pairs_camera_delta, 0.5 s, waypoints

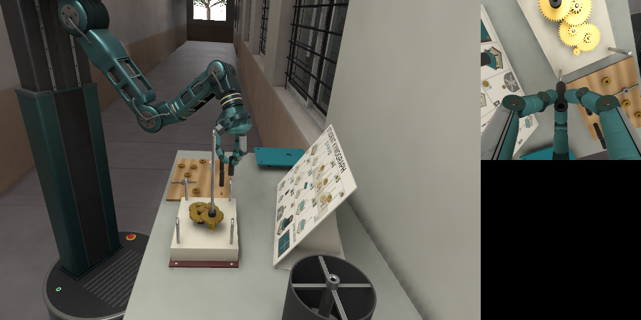R -25 -3 885, -6 90 44, -61 -38 69, 13, tips 0 -14 152, 13 7 152, -13 8 152. Base. Camera 586, 6 -90 -44

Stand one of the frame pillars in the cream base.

position x=-3 y=+38 z=+18 rotation rx=-0.2 ry=+0.2 rz=-0.4 grip=-13 thumb thumb_x=+0 thumb_y=+8 thumb_z=-4 index index_x=-10 index_y=-6 index_z=-5 middle middle_x=+10 middle_y=-7 middle_z=-6 | base forward=+0 left=+0 turn_left=+0.0
